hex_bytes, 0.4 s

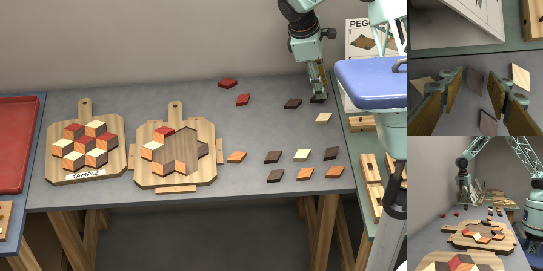R 288 1423 1410, 27 96 -5, -18 0 -98, 46. Base. Camera 2285, -5 76 65, 100 6 0

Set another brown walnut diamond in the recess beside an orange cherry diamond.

7C28088EF8188057D9BC7800800800
